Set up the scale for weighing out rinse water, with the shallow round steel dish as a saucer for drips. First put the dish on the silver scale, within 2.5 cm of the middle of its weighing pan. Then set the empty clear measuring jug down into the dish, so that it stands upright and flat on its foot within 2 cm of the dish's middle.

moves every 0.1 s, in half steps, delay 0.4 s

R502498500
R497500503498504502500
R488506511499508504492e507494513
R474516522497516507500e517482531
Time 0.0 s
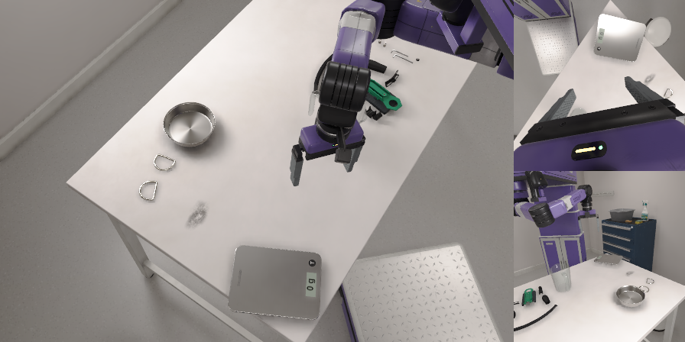C560 R537723383498600496405497469110e569680461

R460524532494524510495e523480538
R451528538491530512500e527500539
R448530541491532514494
R446530543491532514500
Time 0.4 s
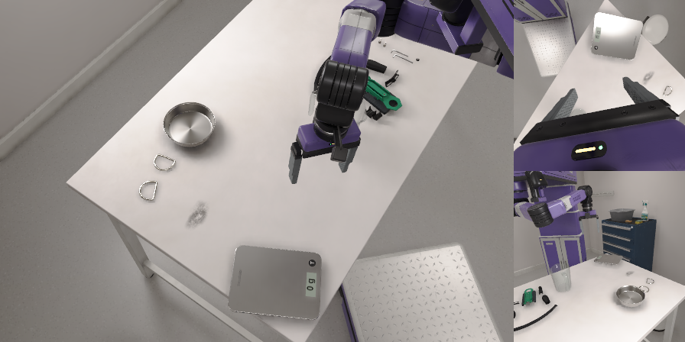C560 R535725384496600495404495474102e570680462

R448532543492532512495
R448530541493532514500
R446532541493532514494
R446530543491532514500
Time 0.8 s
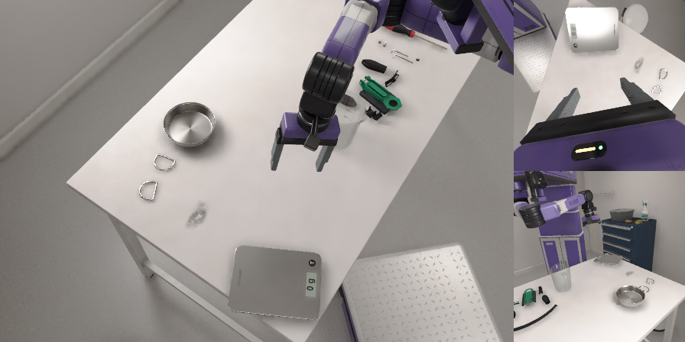C560 R523732393485599491401485497091e575679470

R448530543491532514494
R448530543493532514500
R446530543493532514495
R448530543493532514500e512540499
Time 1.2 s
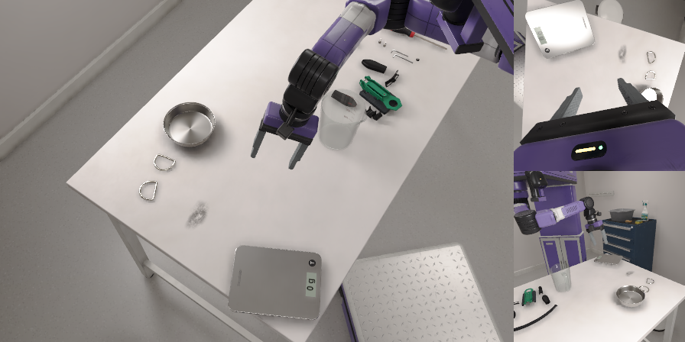C560 R511740402474596490405477523080e580686475

R448530543493532514494
R446530543493532516500
R447530545493532516494
R449528545493532514500
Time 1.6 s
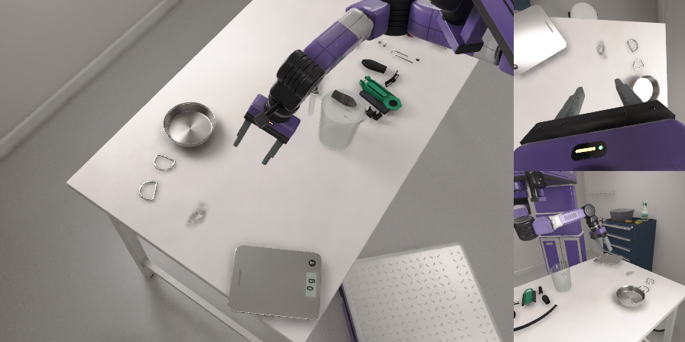C560 R497748414461592493419469550069e584696477

R448528543491532514495
R448530543491532514500
R449530545493532514494
R449528545493534514500
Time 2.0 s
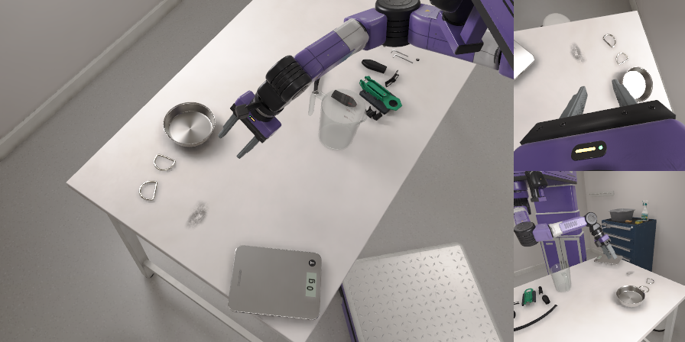C560 R486755422452588498435466567057e586701476

R448528543493534514496
R452534540495530513500
R455538535495524513500
R467536524496516509500
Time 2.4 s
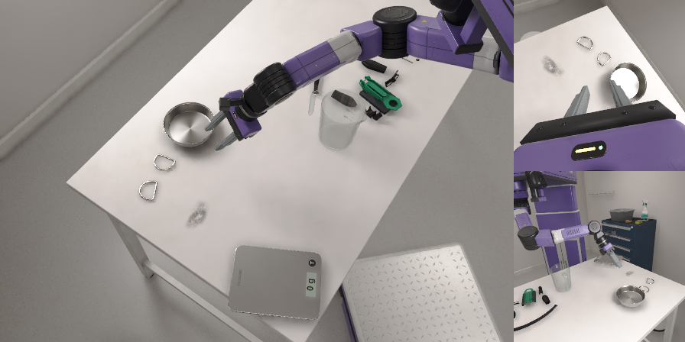C560 R474762433444583506457465583046e586708472

R482526512499508504500
R492512502
R498502500
hold
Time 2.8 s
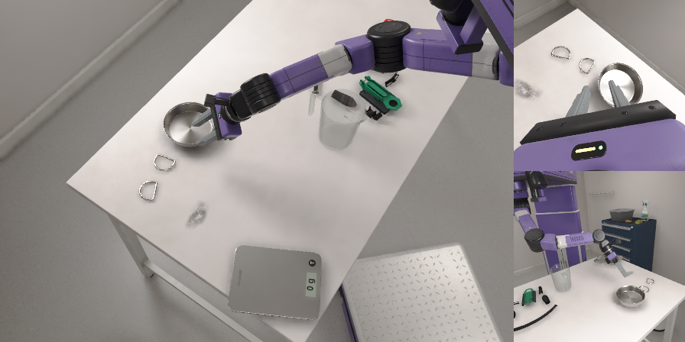C560 R462772442439578514479467592042e583714465

hold
hold
hold
hold
R503494497
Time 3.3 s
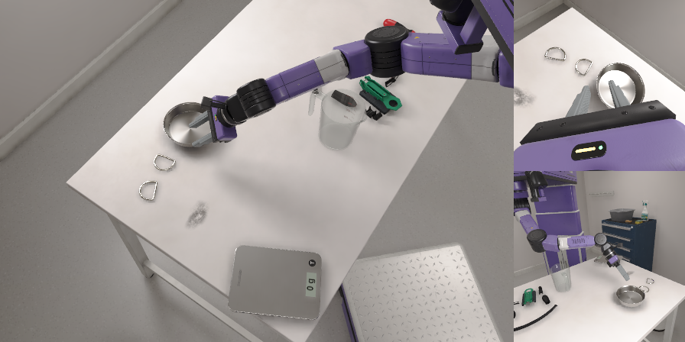C560 R461774442439578515481467592042e582714463

R503492497
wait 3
R498506500
R494518501
R490534502
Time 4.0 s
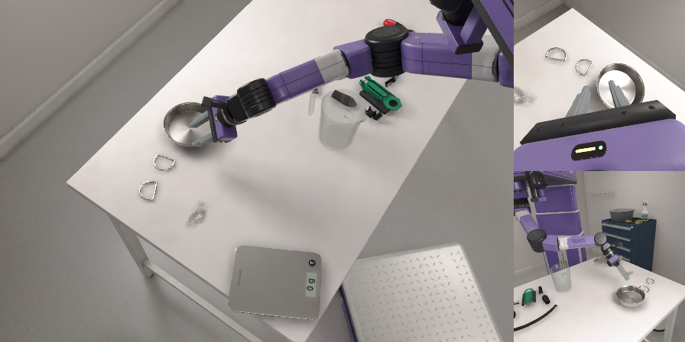C560 R461774442439578515481467592042e582714463

R487544505
R487544505498502502500
R488536503
R492524502
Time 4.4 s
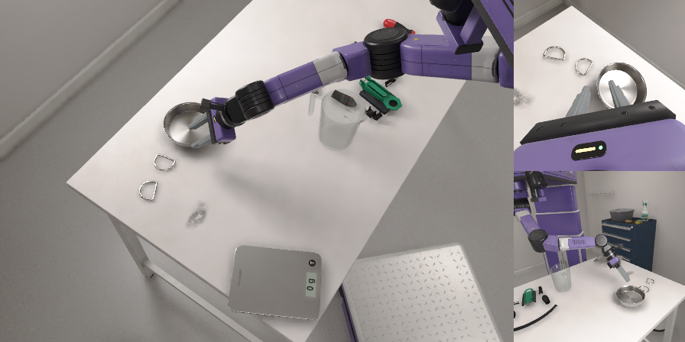C560 R460777442439578515481467592042e582715462

R496512501
R500504502
hold
hold
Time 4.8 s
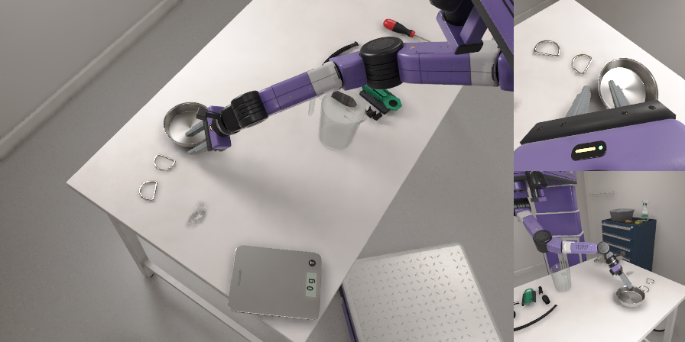C560 R457787444439577515482467593042e580717457

hold
R502496500500500500460
R502496500500500500460
R500496500500500500460
R500496500500500500468
R502496498
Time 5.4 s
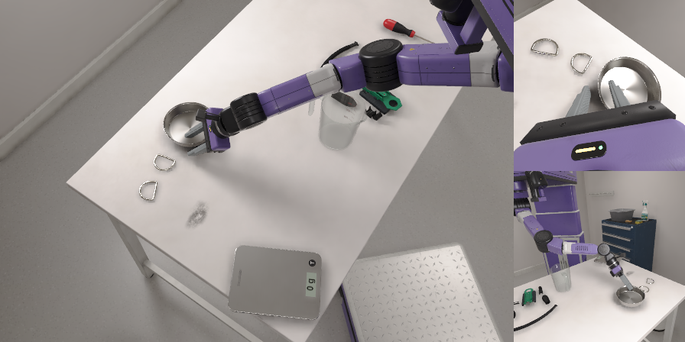C560 R456788444438577515482467593042e579718455

hold
R503488497
R503472497500498500500
R506446492502496500500
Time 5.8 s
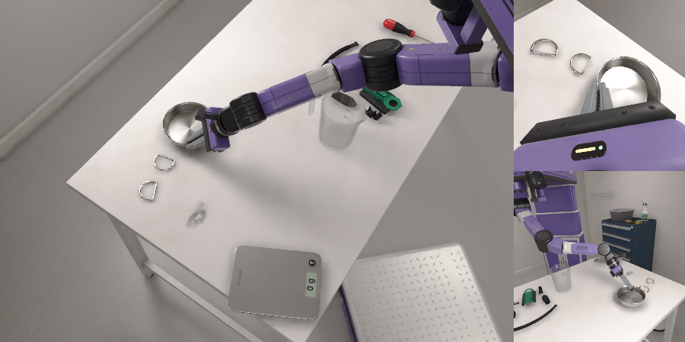C560 R456788444439577515482467593006e579718455

R517424478502490500500
R532428454502482502500
R548454432502474502500
R556480415500468500500
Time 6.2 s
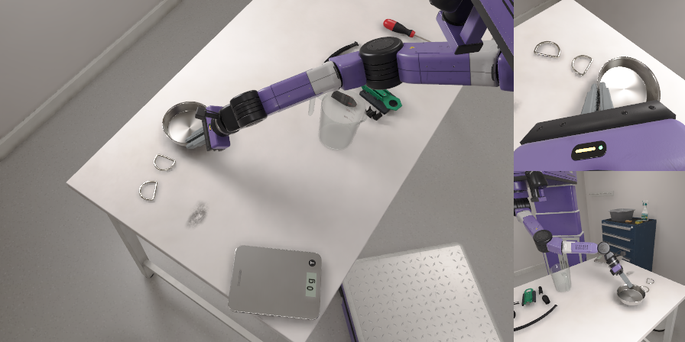C560 R457785443439578514481468593006e579717456

R561492410500466500500
R563494410500466500500
R563496408500464500500
R563496408500464500500
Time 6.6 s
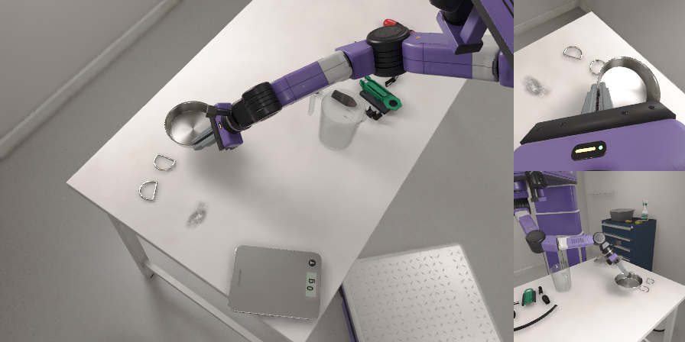C560 R465773431437577505467467588006e584715464

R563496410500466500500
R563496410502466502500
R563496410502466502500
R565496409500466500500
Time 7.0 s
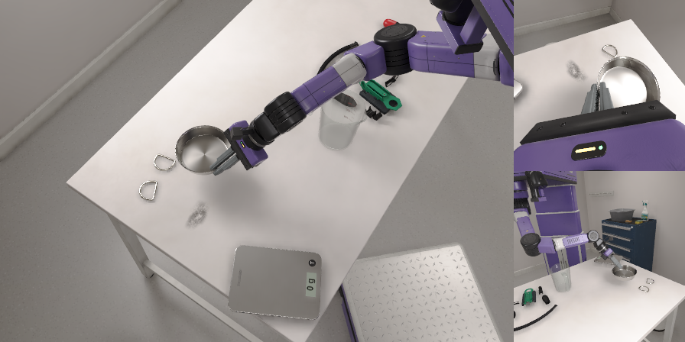C560 R478773411438577488445468577006e590718469

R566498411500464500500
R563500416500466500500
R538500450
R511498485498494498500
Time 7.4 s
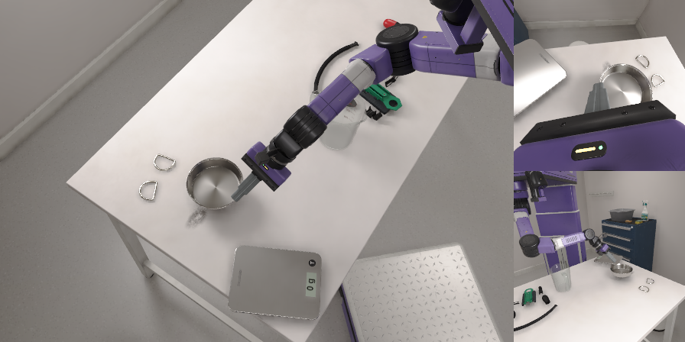C560 R492773392443577473427467560000e592720470

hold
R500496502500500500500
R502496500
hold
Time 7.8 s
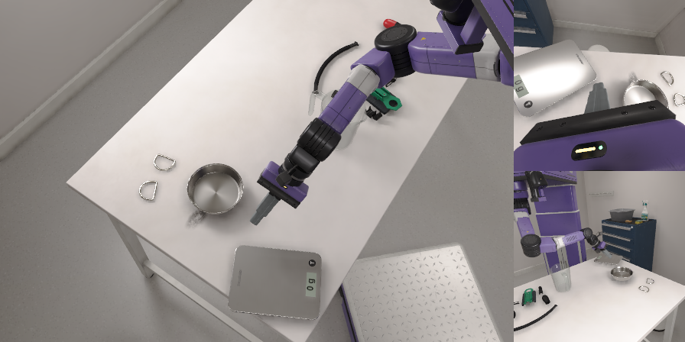C560 R502773378449577463417467545000e591720469

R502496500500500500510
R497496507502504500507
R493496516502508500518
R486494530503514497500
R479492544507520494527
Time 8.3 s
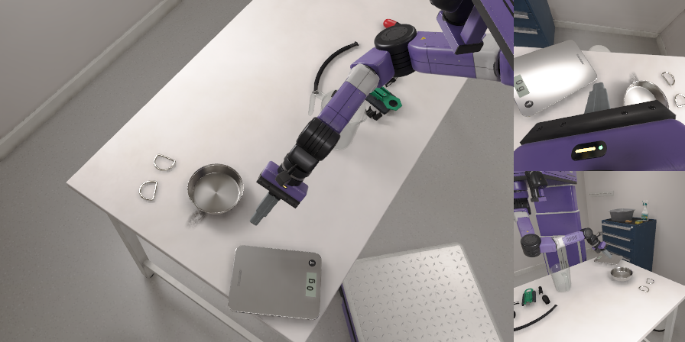C560 R502773378449577463417467545000e591720469

R474492549509524494500
R473494551509526494509
R474504547509524494500
R477514536507520496500
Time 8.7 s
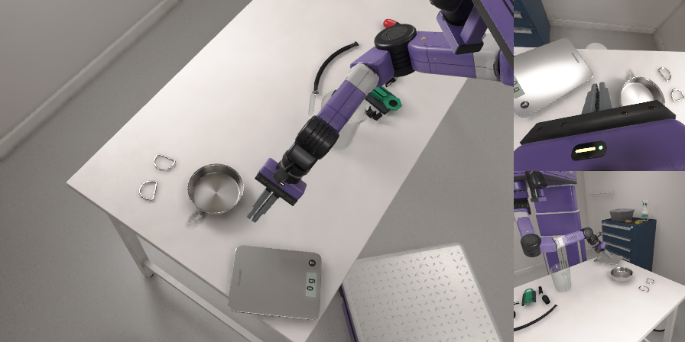C560 R500773381448579467420467550014e591719469

R484516520506512499500
R492514508504506499500
R497508503
hold
